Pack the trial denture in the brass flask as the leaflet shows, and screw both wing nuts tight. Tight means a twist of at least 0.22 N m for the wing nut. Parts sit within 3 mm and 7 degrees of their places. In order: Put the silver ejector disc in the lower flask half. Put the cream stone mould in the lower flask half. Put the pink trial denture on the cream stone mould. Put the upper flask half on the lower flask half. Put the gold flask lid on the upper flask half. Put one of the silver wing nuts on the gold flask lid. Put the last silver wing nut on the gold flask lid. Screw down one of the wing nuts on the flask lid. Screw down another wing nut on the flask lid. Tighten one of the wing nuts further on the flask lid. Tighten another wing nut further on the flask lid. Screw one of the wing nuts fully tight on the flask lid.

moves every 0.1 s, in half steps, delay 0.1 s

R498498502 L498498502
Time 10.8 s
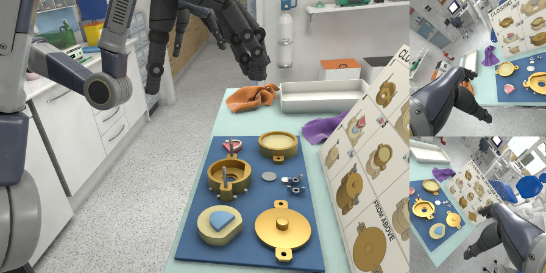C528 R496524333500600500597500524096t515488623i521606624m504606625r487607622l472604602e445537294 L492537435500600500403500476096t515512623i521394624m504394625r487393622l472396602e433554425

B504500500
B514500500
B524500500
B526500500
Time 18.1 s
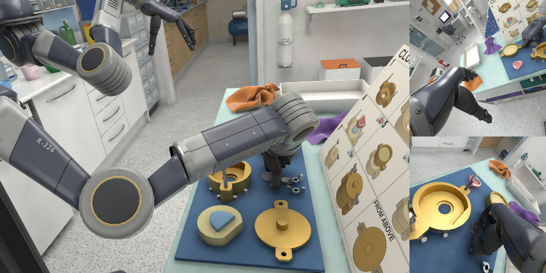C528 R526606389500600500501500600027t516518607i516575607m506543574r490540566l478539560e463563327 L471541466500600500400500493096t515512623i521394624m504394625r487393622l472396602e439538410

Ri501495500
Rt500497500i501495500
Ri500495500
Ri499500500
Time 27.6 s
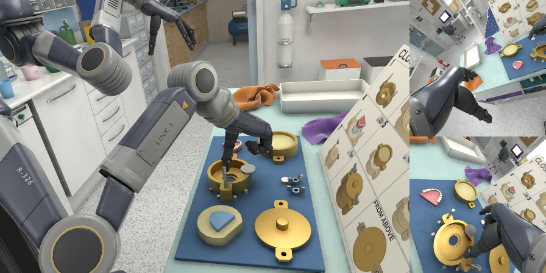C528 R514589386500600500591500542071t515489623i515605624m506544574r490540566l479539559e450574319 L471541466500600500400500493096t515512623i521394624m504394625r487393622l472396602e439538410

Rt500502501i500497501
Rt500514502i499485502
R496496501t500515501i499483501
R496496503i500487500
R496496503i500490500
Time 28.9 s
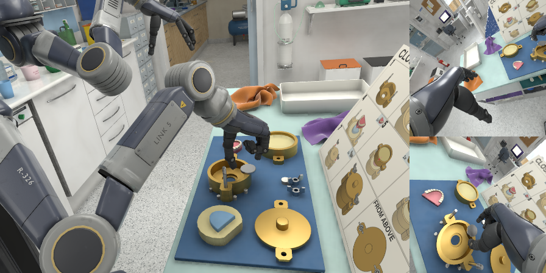C528 R513589387500600500591500542028t515515624i515572625m506544573r490540566l479539559e450575319 L471541466500600500400500493096t515512623i521394624m504394625r487393622l472396602e439538410

Ri499509501r500500501l500500501
Rt500499500
Ri500502500
hold
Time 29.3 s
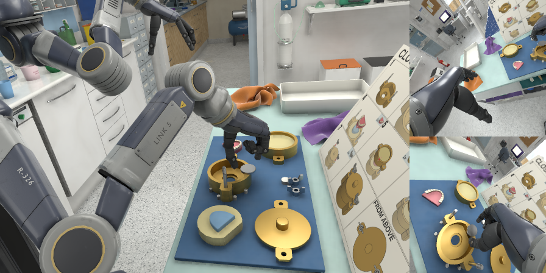C528 R513589387500600500591500542028t515517624i515576625m506544574r490540566l478539560e450575319 L471541466500600500400500493096t515512623i521394624m504394625r487393622l472396602e439538410

hold
R500504502
R502510500
R502518500e494502497
R500522500498500498500e492504497
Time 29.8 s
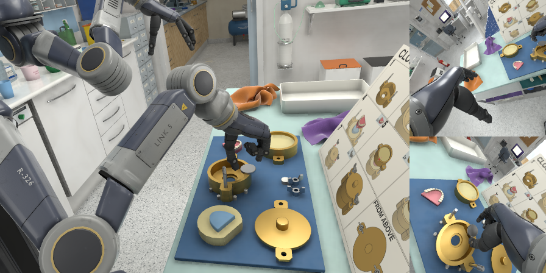C528 R514591387500600500591500542028t515517624i515576625m506544574r490540566l478539560e449575319 L471541466500600500400500493096t515512623i521394624m504394625r487393622l472396602e439538410

R498516502
R498510502
hold
hold
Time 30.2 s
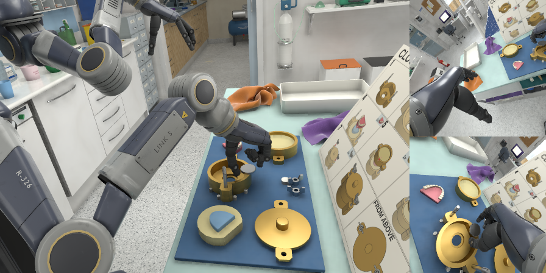C528 R514594387500600500591500542028t515517624i515576625m506544574r490540566l478539560e448576319 L471541466500600500400500493096t515512623i521394624m504394625r487393622l472396602e439538410

hold
Rt500505500i500496500
hold
Rt500505500i500496500
Rt500504500i500496500
Rt500504500i500496500
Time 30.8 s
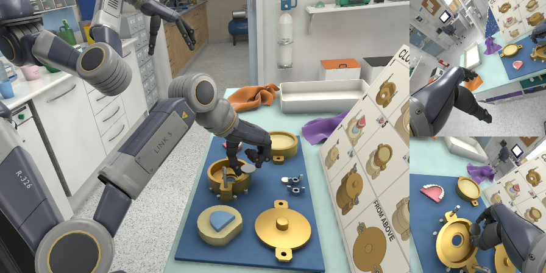C528 R514594387500600500591500542021t515522624i515572625m506544574r490540566l478539560e448576319 L471541466500600500400500493096t515512623i521394624m504394625r487393622l472396602e439538410

Rt500504500i500496500
Rt500501500i500499500
Rt500506499i500495499m500500498r500500498l501500498
Rt500507498i500494498m500500497r500500497
Rt501508498i501492498m500500497r500500497l501500497
Rm500500497r500500497
Rm500500497r500500497l500500498
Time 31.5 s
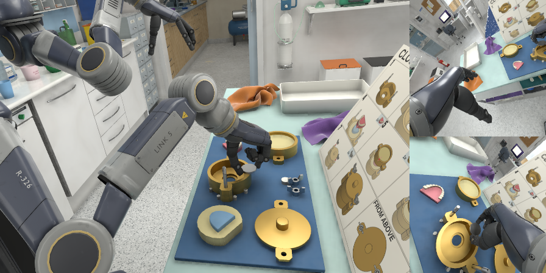C528 R514594387500600500591500542017t515524624i515570625m506544571r490540563l479539557e448576319 L471541466500600500400500493096t515512623i521394624m504394625r487393622l472396602e439538410

Rt500507499m500500497r500500497l500500498
Rm500500497r500500497l500500498
hold
Rm500500497r500501498l500501498
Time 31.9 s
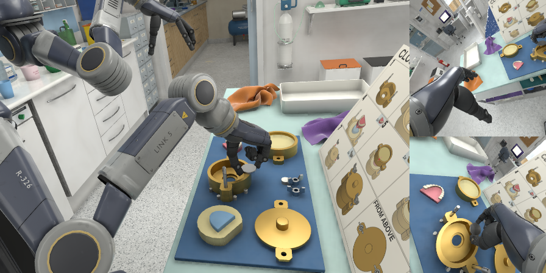C528 R514594387500600500591500542017t515524624i515570625m506544567r490540560l479539554e448576319 L471541466500600500400500493096t515512623i521394624m504394625r487393622l472396602e439538410

hold
R498494502
R498488502m500501499r499501499l500501499
R496482501
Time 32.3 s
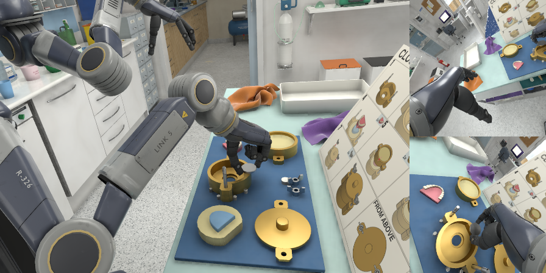C528 R514594387500600500591500542017t515524624i515570625m506544565r490541558l479540553e448576319 L471541466500600500400500493096t515512623i521394624m504394625r487393622l472396602e439538410

R492476501500494500500
R483468504500484500500
R473470505500472500500
R463480507500462500500
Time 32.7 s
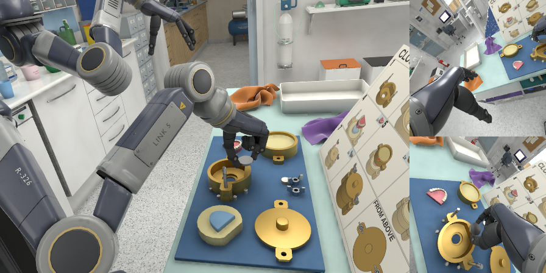C528 R512588387500600500587500550018t515524624i515570625m506545564r490542558l478541552e449574318 L471541466500600500400500493096t515512623i521394624m504394625r487393622l472396602e439538410

R461494507500458500500
R463510507500462500500
R473520505500472502500e483508488
R483522504500484502500e489506492
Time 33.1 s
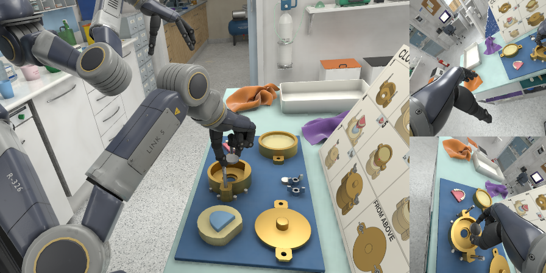C528 R504588389501600500569500573018t515524624i515570625m506545564r490542558l478541552e447575315 L471541466500600500400500493096t515512623i521394624m504394625r487393622l472396602e439538410

R492514503500492500500
R496506501
hold
hold
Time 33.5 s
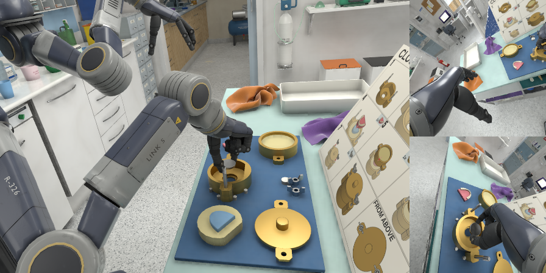C528 R503591389500600500565500576018t515524624i515570625m506545564r490542558l478541552e445576314 L471541466500600500400500493096t515512623i521394624m504394625r487393622l472396602e439538410

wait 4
R498500500
R498504500502502502500
R500506500
R500508498
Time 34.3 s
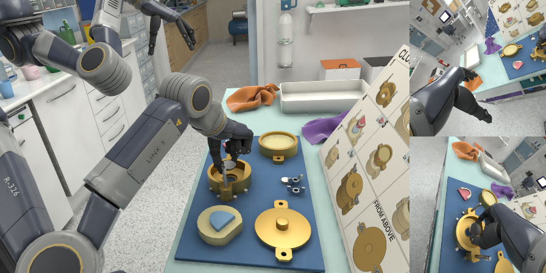C528 R503592389499600501565500576018t515524624i515570625m506545564r490542558l478541552e444576314 L471541466500600500400500493096t515512623i521394624m504394625r487393622l472396602e439538410

R498510500
R498512502
R498512502
R498512500
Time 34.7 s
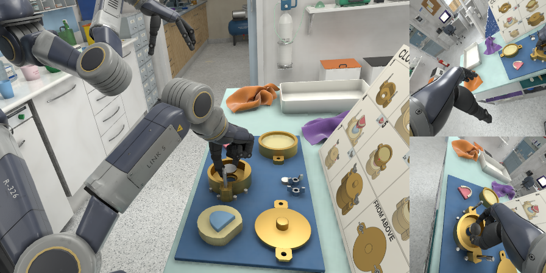C528 R503595388499600501565500576018t515524624i515570625m506545564r490542558l478541552e443578314 L471541466500600500400500493096t515512623i521394624m504394625r487393622l472396602e439538410

R498514500
R496514501
R496510501
R498506502
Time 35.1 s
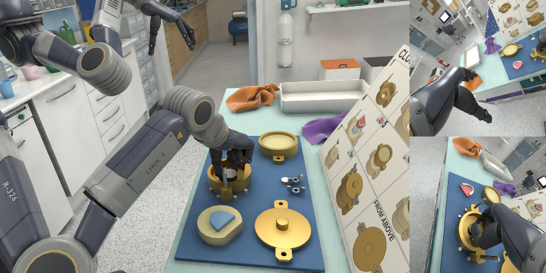C528 R503598388499600501565500576018t515524624i515570625m506545564r490542558l478541552e441579315 L471541466500600500400500493096t515512623i521394624m504394625r487393622l472396602e439538410

hold
hold
R498498500
Rt501507498i500493499r500501500
hold
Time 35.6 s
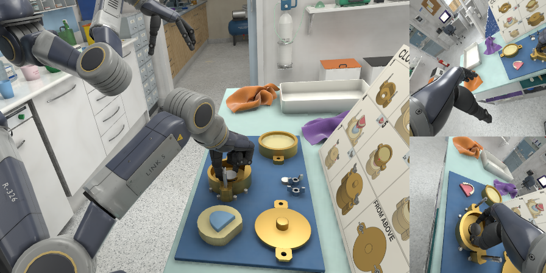C528 R503599388499600501565500576018t515524624i515570625m506545564r490542558l478541552e441580315 L471541466500600500400500493096t515512623i521394624m504394625r487393622l472396602e439538410

hold
Rt501504500i501496500
Rt500500501i501500500r500499500
Rt500499500i501502500
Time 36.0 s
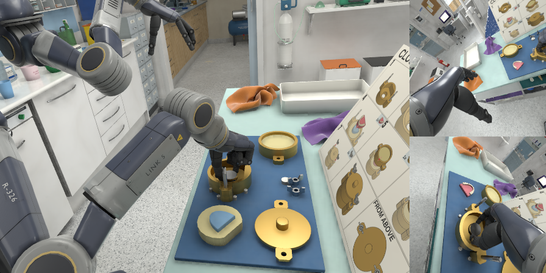C528 R503599388499600501565500576018t515524624i515570625m506545564r490542558l478541552e441580315 L471541466500600500400500493096t515512623i521394624m504394625r487393622l472396602e439538410

Rt500498500i500502500
hold
Ri500501500
hold
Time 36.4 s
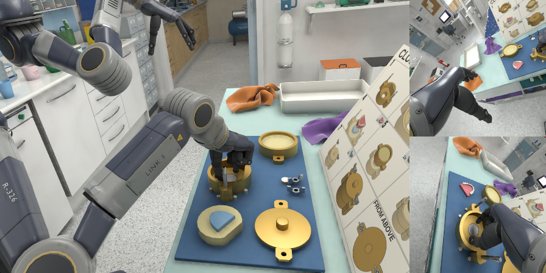C528 R503599388499600501565500576022t515522625i515572625m506545564r490541558l478541552e441580315 L471541466500600500400500493096t515512623i521394624m504394625r487393622l472396602e439538410

R498498502
hold
Rt500499500m500499503r500500502l500500502
R498496500m500499506r500498503
R498492500t500499500m500500506r500499506l501498505
R498484502m500500506
R498470502i500501500m500500504l500500503
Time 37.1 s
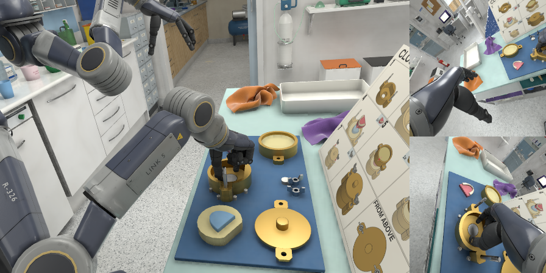C528 R503598388499600501565500576022t515521625i515572625m506544569r490540561l478540555e441579315 L471541466500600500400500493096t515512623i521394624m504394625r487393622l472396602e439538410

R496454501m500500503r500500502l500500502
R496442501r500500502l500500502e533468492
R498438502
R498440502498500498500
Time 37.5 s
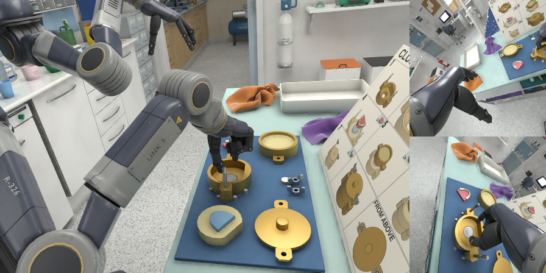C528 R503589388499600501565500576023t515521625i515573625m506544574r490540565l479539559e446575314 L471541466500600500400500493096t515512623i521394624m504394625r487393622l472396602e439538410

R498452502
R498466502
R498480502
hold
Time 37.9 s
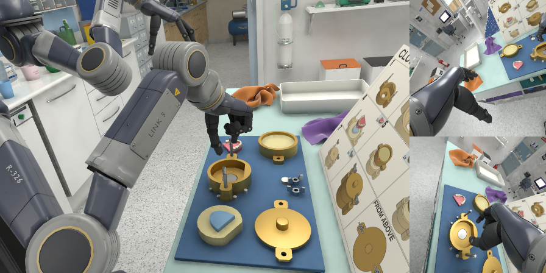C528 R503578388500600500565500576023t515521625i515574625m506544574r490540566l478539559e451569314 L471541466500600500400500493096t515512623i521394624m504394625r487393622l472396602e439538410

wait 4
Rt500499500i500501500
Rt500492501i499509501
Rt500480501i499521501
Rt500473499i500526499
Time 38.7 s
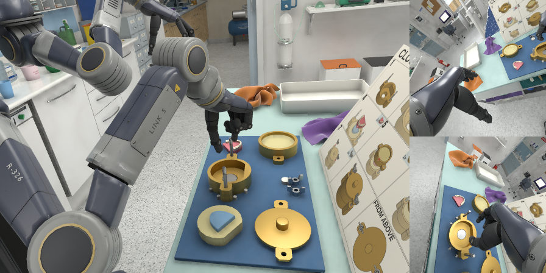C528 R503577388500600500565500576026t515519625i515576626m506544574r490540566l478539559e452569314 L471541466500600500400500493096t515512623i521394624m504394625r487393622l472396602e439538410

Rt500476497i501521497
hold
hold
hold
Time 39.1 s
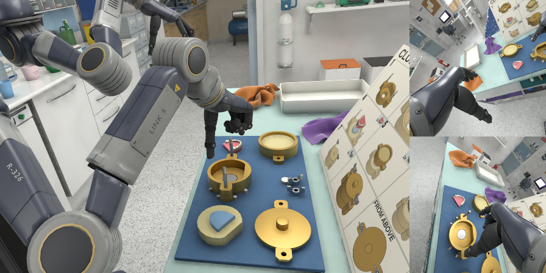C528 R503577388500600500565500576069t515490623i515604624m506544574r490540566l478539559e452569314 L471541466500600500400500493096t515512623i521394624m504394625r487393622l472396602e439538410

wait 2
Rt500502501i500498501
R497500496500506500500t500515502i499486502
R495504489500514500500t500517499i499484499
R492508481500526500500t500513497i500487496
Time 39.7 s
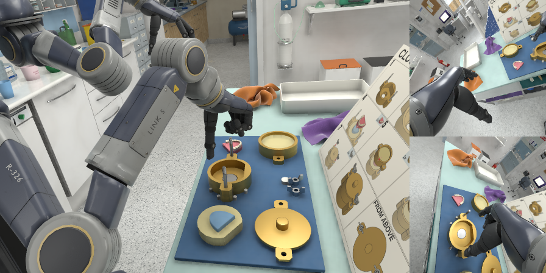C528 R503578387500600500568500573058t515497625i515595626m506544574r490540566l478539559e452569313 L471541466500600500400500493096t515512623i521394624m504394625r487393622l472396602e439538410

R489510472500540500500t500508492i500490487
R489514462500552500500t501510485i501490484e473520492
R490518456500558500500t501511494i500497499
R488518454498562500500t500513497i501490498m500500498r500500498l501500498
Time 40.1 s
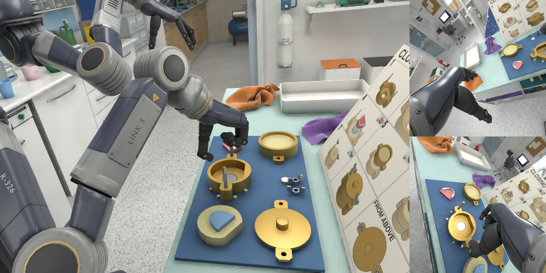C528 R501581380500600501588500547034t516513613i515579611m506544574r490540566l478539559e446573312 L471541466500600500400500493096t515512623i521394624m504394625r487393622l472396602e439538410

R488518456498562500500t500501496i501499497m500500501r500500501l501500500
R488518456498562500500t500505497i501492495m500500499r500500499l500500499
R488520454498564500500t501512496i502488496m500500497r500500497l500500498e487516510
R488520454498562500500t500496497i500503497m500500501r500500501l500500501e491512511
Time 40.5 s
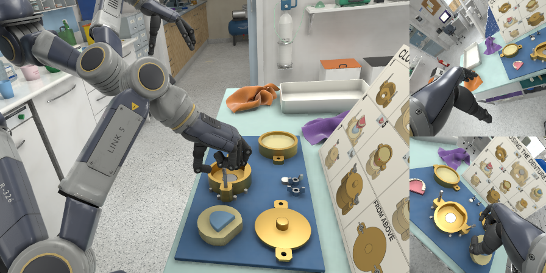C528 R499585370500600501600500500023t516521610i516573610m506544573r490540565l479539558e441579314 L471541466500600500400500493096t515512623i521394624m504394625r487393622l472396602e439538410

R488518454498562500500t500492497r500500502e494512513
R488518456500562502500i499510499e498512518
R489516460500558500500e505500507
R493512473498544500500e534446454
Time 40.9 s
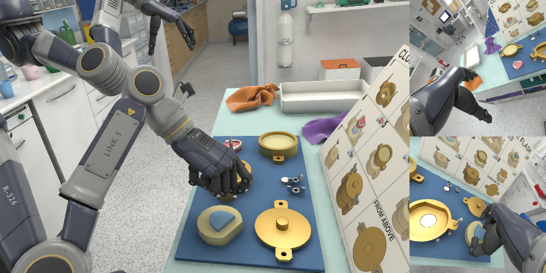C528 R497590359500600501589500454030t516516607i516578607m506544574r490540566l479539560e438582316 L471541466500600500400500493096t515512623i521394624m504394625r487393622l472396602e439538410

R495508477498530502500e548414428
R493508477500524502500e537424446
R492506483500522502500e529440465
R494504487500520500500e523450477
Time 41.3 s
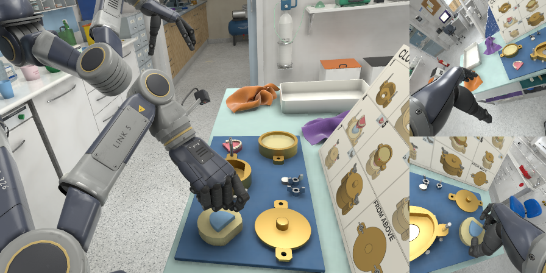C528 R496592354500600500575500434030t516516607i516578607m506544575r490540566l479539560e445569305 L471541466500600500400500493096t515512623i521394624m504394625r487393622l472396602e439538410

R495502491500516500500e518462486
R497500496e509480493
hold
hold
